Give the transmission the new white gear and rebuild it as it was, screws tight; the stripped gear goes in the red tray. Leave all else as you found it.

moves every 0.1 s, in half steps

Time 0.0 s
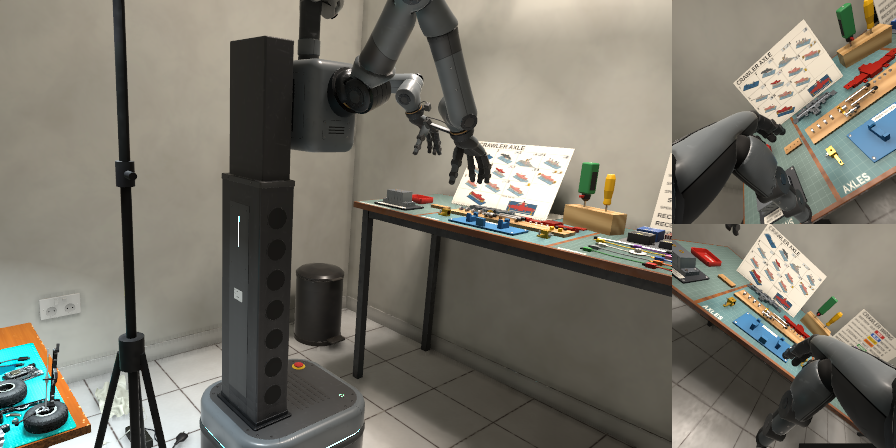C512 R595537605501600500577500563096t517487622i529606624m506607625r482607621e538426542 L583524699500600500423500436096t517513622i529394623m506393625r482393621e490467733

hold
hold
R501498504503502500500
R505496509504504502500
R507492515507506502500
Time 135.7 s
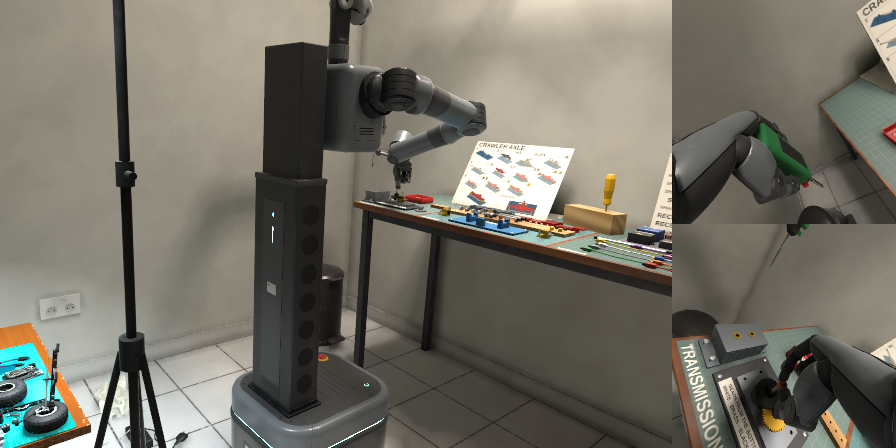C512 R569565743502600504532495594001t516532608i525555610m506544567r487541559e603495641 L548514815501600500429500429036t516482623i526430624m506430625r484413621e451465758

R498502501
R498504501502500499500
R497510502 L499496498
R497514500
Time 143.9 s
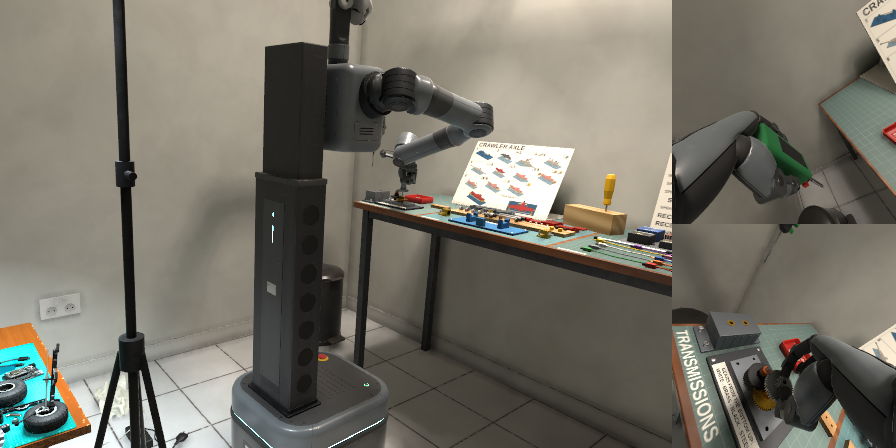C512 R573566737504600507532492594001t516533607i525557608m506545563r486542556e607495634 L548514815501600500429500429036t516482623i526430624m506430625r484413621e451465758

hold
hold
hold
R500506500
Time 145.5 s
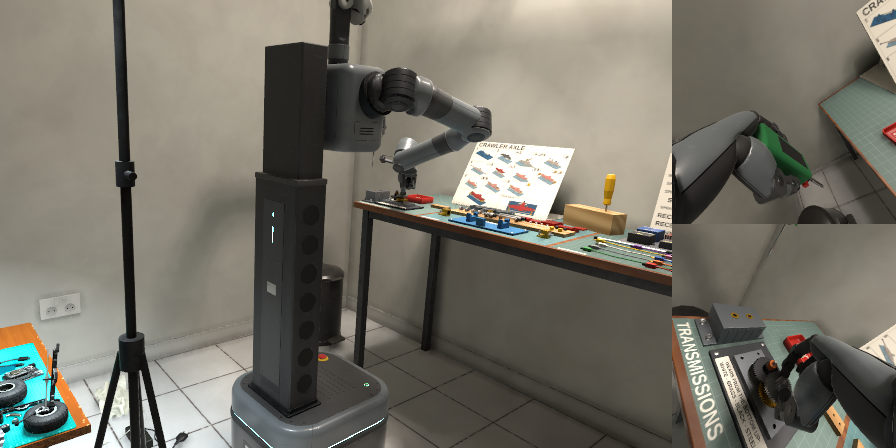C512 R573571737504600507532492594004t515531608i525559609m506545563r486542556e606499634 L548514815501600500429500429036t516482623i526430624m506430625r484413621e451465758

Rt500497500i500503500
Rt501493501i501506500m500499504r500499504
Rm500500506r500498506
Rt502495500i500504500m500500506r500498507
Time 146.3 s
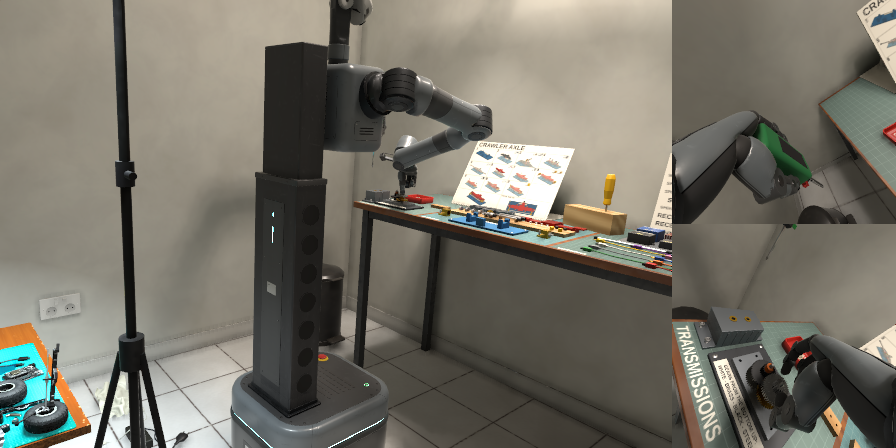C512 R573569737504600507532492594015t518523608i526566609m506544574r487540566e606497634 L548514815501600500429500429036t516482623i526430624m506430625r484413621e451465758

R500460497t499503500e508470501
R499468498
hold
hold
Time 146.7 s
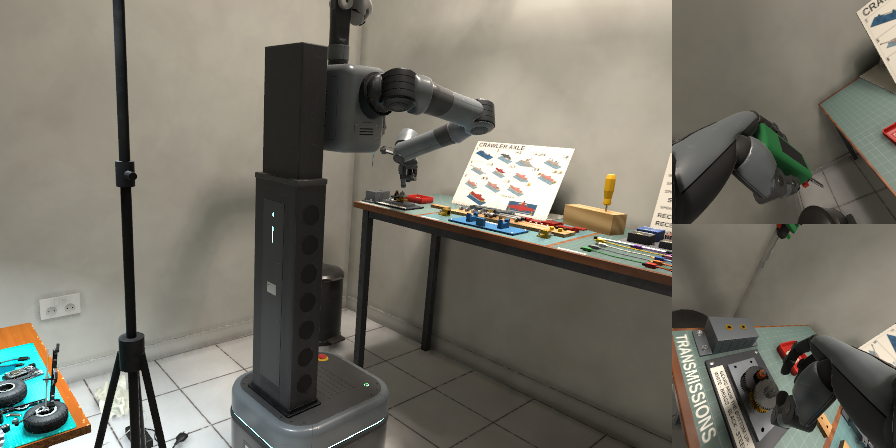C512 R573563737504600507532492594013t517526608i526566609m506544575r487540566e607493634 L548514815501600500429500429036t516482623i526430624m506430625r484413621e451465758

hold
Rt500500501i500501502m500500501
Rt500494508i501509510m500501512
Rt499480515i502524516m500515535
Rt500468513i503532512m500537545
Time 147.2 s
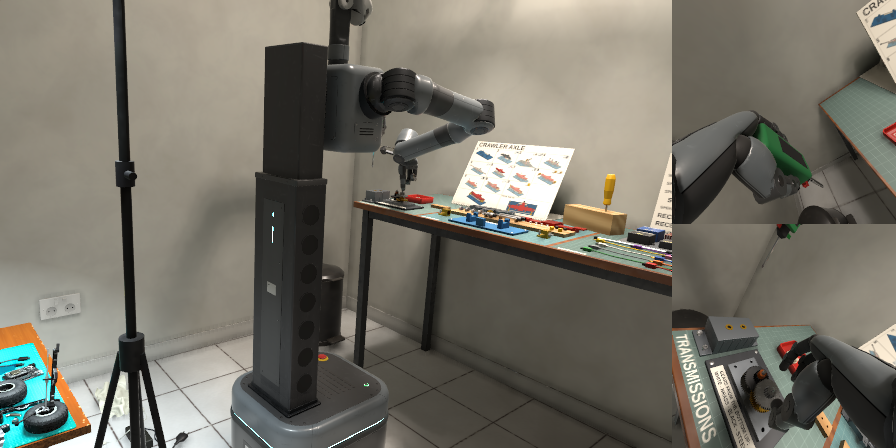C512 R573563737504600507532492594039t516513621i527585624m506551602r487540566e607493634 L548514815501600500429500429036t516482623i526430624m506430625r484413621e451465758

Rt501470505i502525503m500557533
Rm500541515
Rt500492498i501505498m500526501
Rm500511499
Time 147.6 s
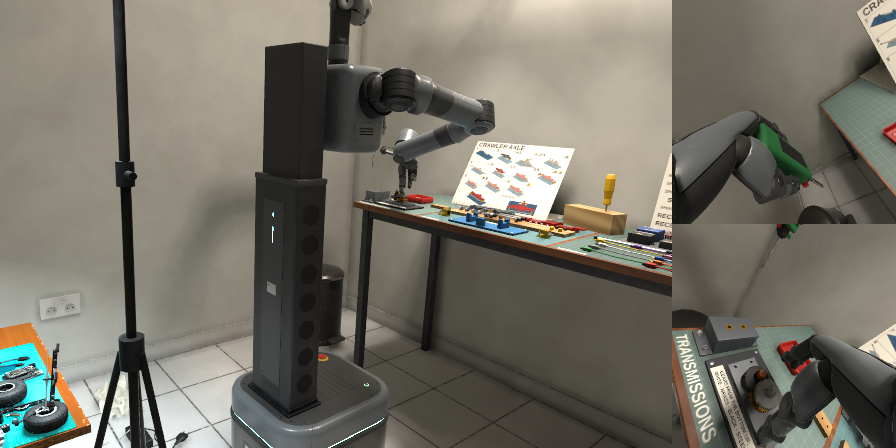C512 R573563737503600507532492594096t517488622i528601625m506603625r487540566e607493634 L548514815501600500429500429036t516482623i526430624m506430625r484413621e451465758

hold
hold
hold
R487498516500490500500t500511502i500497500m500495500
R472496532498478501500i500497500m500489500
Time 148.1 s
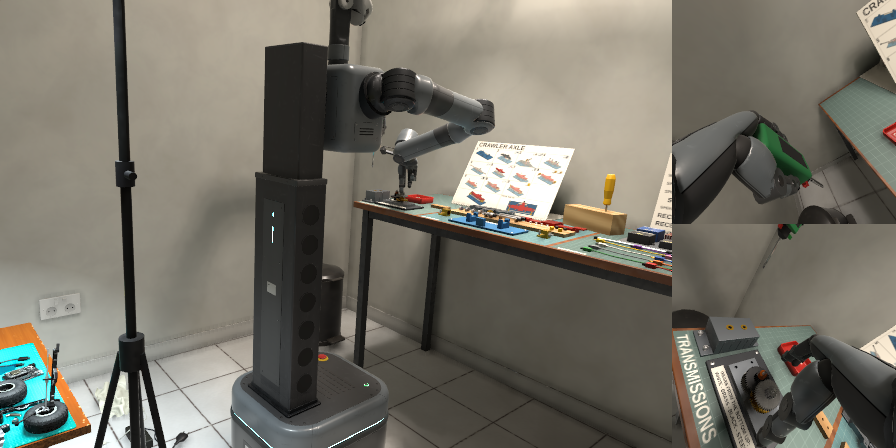C512 R572563738503600507530492595096t517490623i528600625m506605625r487540566e607493635 L548514815501600500429500429036t516482623i526430624m506430625r484413621e451465758

R459492548497464500500t500509501i500498499m500489500
R453490556496456498500t500504500m500495500 L497498500
R453490556496452498500m500497500e472458558
R456490551496450501500i500498499
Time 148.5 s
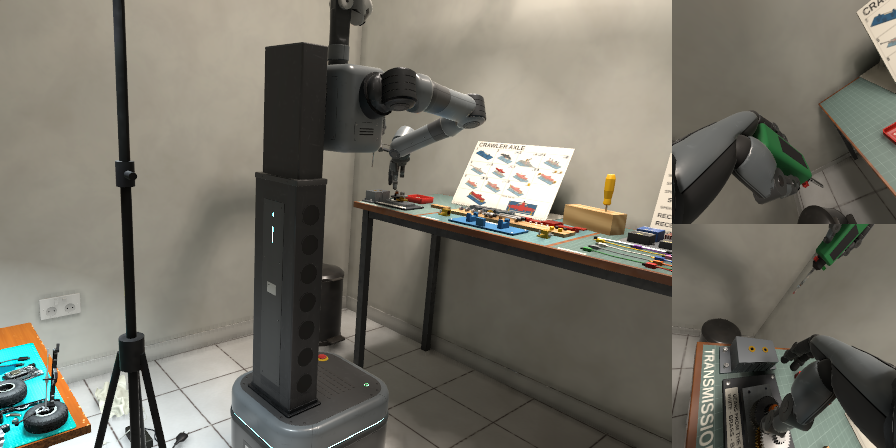C512 R563561750502600505500495600080t517500624i528597625m506595625r487540566e602487646 L548514815501600500429500429036t516482623i526430624m506430625r484413621e451465758

R461492547496450501500t500503500i500499500m500498500 L502496499
R464494544497452500500t499500500i500497500
R467496542497452500500t500499500
R469500538496452498500
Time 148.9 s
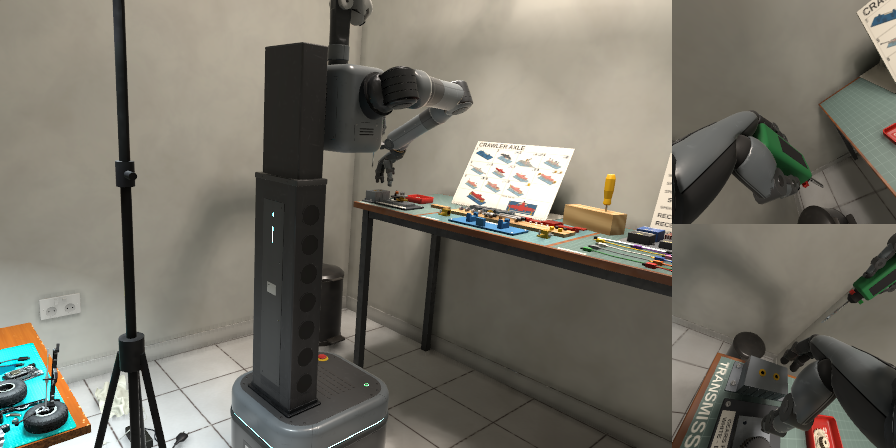C512 R556560759501600503469498595077t517500624i528594625m506594625r487540566e593478658 L548514815500600500429500429036t516482623i526430624m506430625r484413621e451465758

R471510534496452498500
R476522524497454500500m500501500
R488520510498470501500
R497512500500488500500
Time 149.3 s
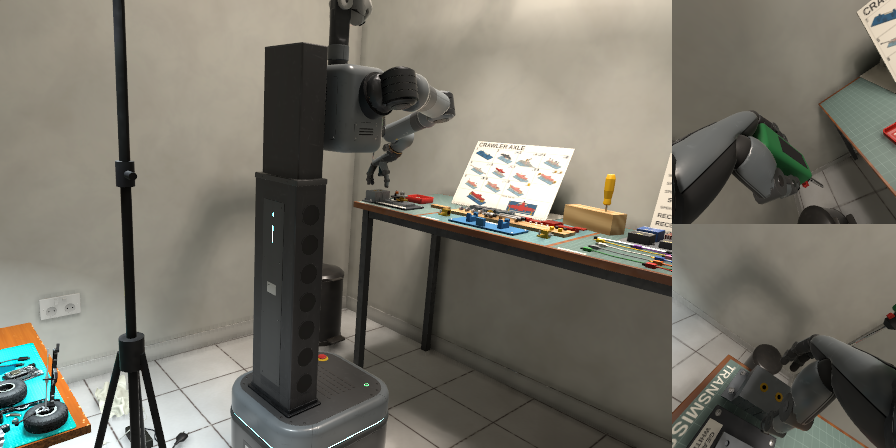C512 R550563766500600500438500579078t517499624i528593625m506594625r487540566e584487665 L548514815501600500429500429036t516482623i526430624m506430625r484413621e451465758

R500504497
hold
hold
hold
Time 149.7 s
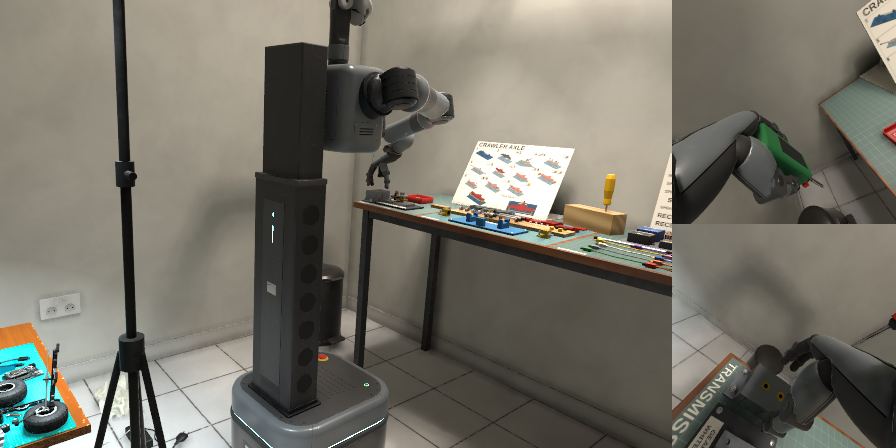C512 R550564765501600500438501578078t517499624i528593625m506594625r487540566e584487665 L548514815501600500429500429036t516482623i526430624m506430625r484413621e451465758

R502510499
R502520496501500502500
R500532497
R502538499
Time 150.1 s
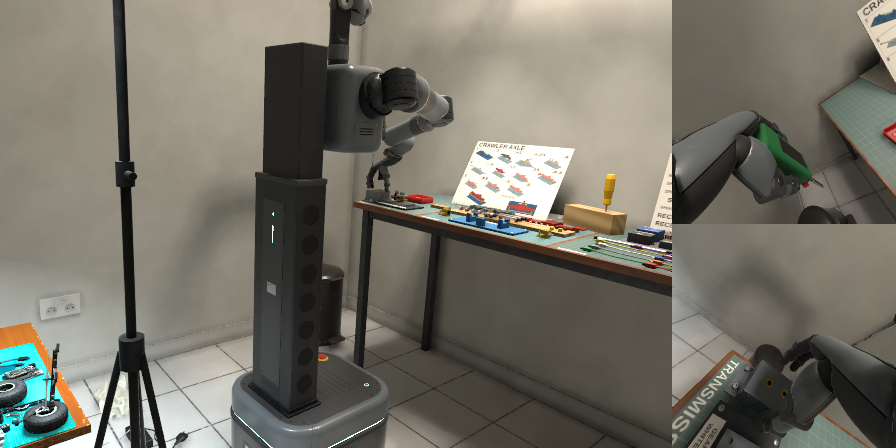C512 R551568765500600500438500578078t517499624i528593625m506594625r487540566e583490665 L548514815501600500429500429036t516482623i526430624m506430625r484413621e451465758

R499536498
R499526498 L497498500
R499514498502498499500
hold
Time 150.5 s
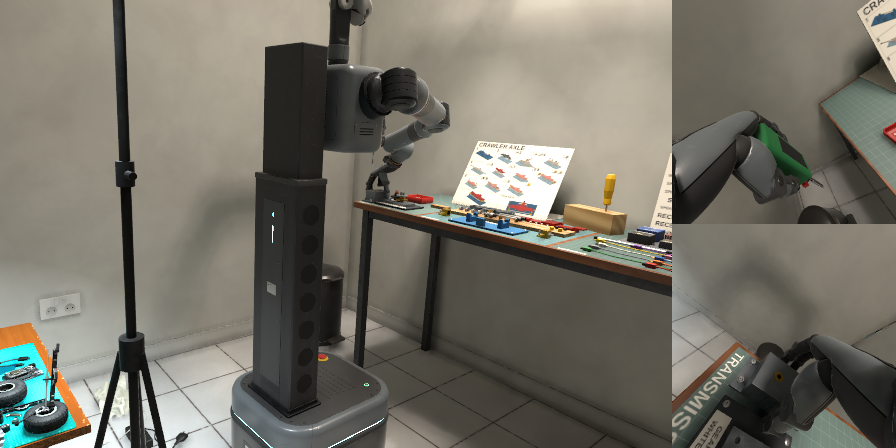C512 R551574765500600501437500578078t517499624i528593625m506594625r487540566e581494665 L548514815501600500429500429036t516482623i526430624m506430625r484413621e451465758

R500500500500500500500 L500496497
R502498499 L502496496
hold
L502496499
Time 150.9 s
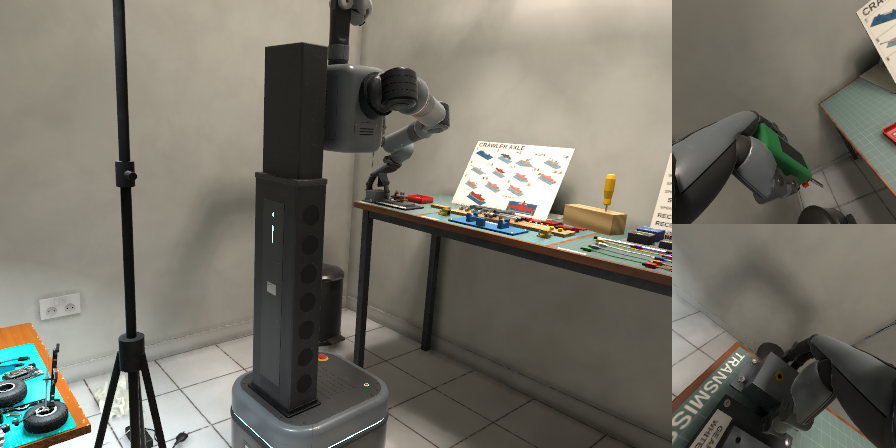C512 R551574765500600500437500578078t517499624i528593625m506594625r487540566e581495665 L548514815500600500429500429036t516482623i526430624m506430625r484413621e451465758

Rt500503500i500497500m500497500
Rt500505500i499494500m500495500
Rt500505500m500495500
Rt500505500i499495500m500495500
Rt500505500i499495500m500495500
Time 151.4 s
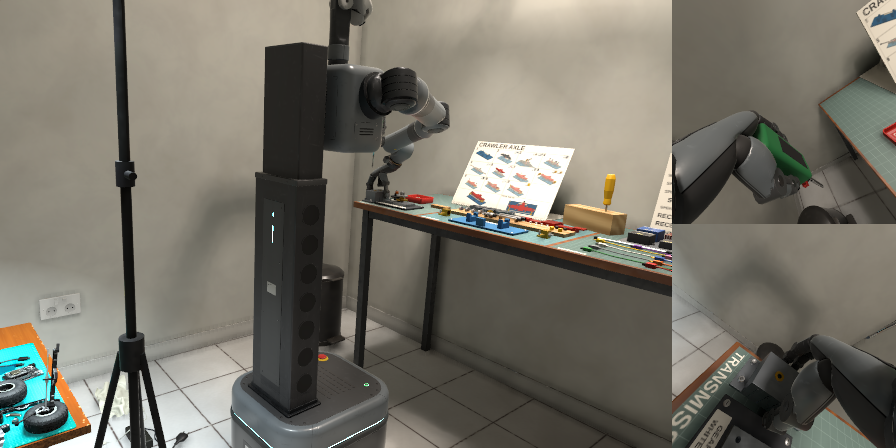C512 R551574765500600500437500578067t517505624i527587625m506589625r487540566e581495665 L548514815501600500429500429036t516482623i526430624m506430625r484413621e451465758

Rt500505500i499495500m500495500
Rt500505500i499495500m500495500
Rt500505500i500495500m500495500
Rt500504500i500495500m500495500
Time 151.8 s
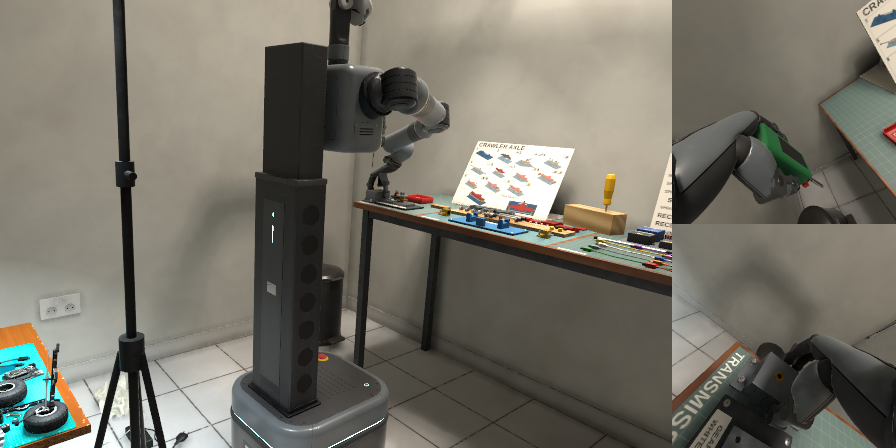C512 R551574765500600500437500578055t517511624i527581625m506582625r487540566e581495665 L548514815501600500429500429036t516482623i526430624m506430625r484413621e451465758

Rt500499500i500501500m500495500
Rt500503500i500499500m500499500
Rt500510500i500496500m500497499r500500499
Rt501516498i499493499m500495498r500500497
Rt501517498i499492499m500493498
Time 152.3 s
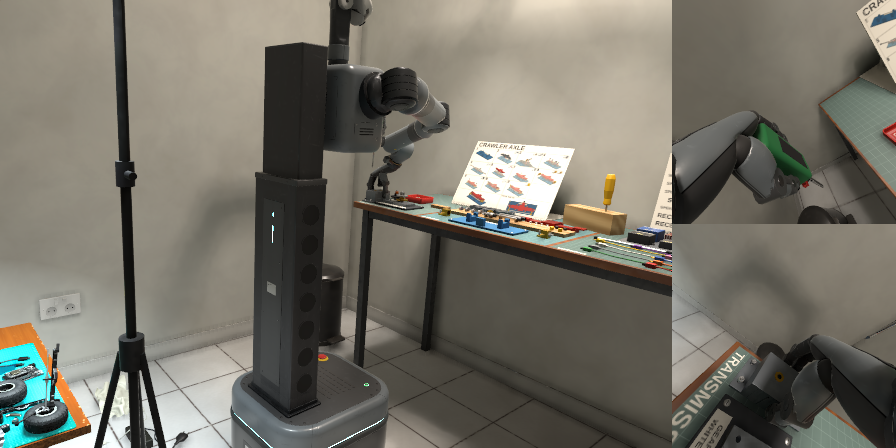C512 R551574765500600500437500578051t517513624i527580625m506580624r487540564e581494665 L548514815501600500429500429036t516482623i526430624m506430625r484413621e451465758

R500498500t501517498i499491499m500492498r500500497
R500490500r500500497
R499480498m500491499r500500497
R499470498r500500497e508474501
